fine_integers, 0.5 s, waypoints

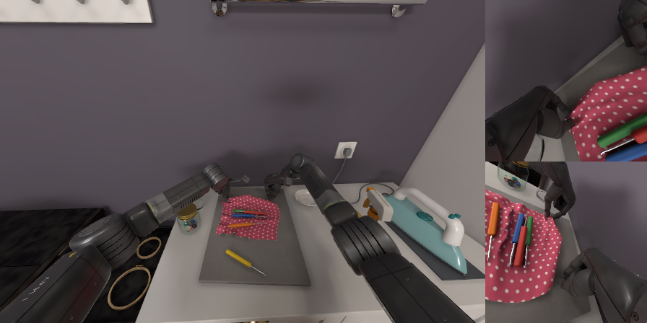R 688 -100 247, 0 0 -100, 51 86 0, 0, tips 15 40 124, 17 51 125, 7 44 66, -10 42 59, -21 41 54. L 668 102 242, 0 0 -100, -100 -2 0, 0, tips 15 -37 124, 16 -57 124, 7 -44 66, -10 -42 59, -21 -41 53. Base. Camera 124 4 745, 87 4 -49, 4 -100 0
68849,-10016,24658,8305,30271,-38,0,1462,3994,12414,1744,5112,12549,653,4392,6647,-987,4176,5946,-2132,4054,5373,66800,10179,24219,22429,-21987,-26,0,1520,-3727,12359,1602,-5749,12435,687,-4417,6594,-969,-4161,5909,-2145,-4072,5301,0,0,0

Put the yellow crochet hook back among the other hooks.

68847,-10015,24664,8306,30266,-36,18,1463,4294,12313,1744,4812,12449,653,4402,6745,-997,4185,5947,-2132,4055,5454,66800,10174,24232,22427,-21986,-30,1627,1548,-2448,12426,1536,-6808,12498,615,-4320,7439,-968,-4045,6533,-2137,-3977,5842,1,4,1
